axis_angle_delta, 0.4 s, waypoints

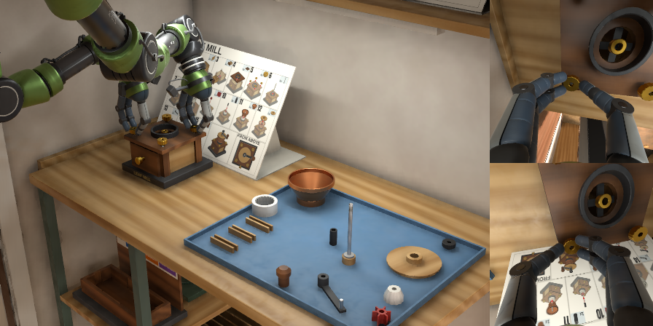R 607 65 126, 1 14 -99, 4 99 14, 17, tips 0 -19 145, 12 14 145, -12 16 145. L 496 175 125, 1 14 -99, -4 -99 -14, 18, tips 0 20 145, 12 -15 146, -12 -14 146. Base. Camera -572 -1283 880, 64 63 -44, 70 -72 -3

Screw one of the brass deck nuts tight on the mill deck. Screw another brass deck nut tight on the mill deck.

right position: 0.2 0.0 -0.1; rotation: -0.01 0.01 1.00 57.7; gripper: 1.4; thumb: 0.0 0.4 -0.1; index: 0.0 -0.2 0.0; middle: 0.0 -0.2 0.0
left position: 0.1 0.0 0.0; rotation: 0.00 0.00 1.00 57.4; gripper: 1.9; thumb: 0.0 -0.1 0.1; index: 0.0 -0.3 0.1; middle: 0.0 -0.1 0.1
base: 0.0 0.0 0.0
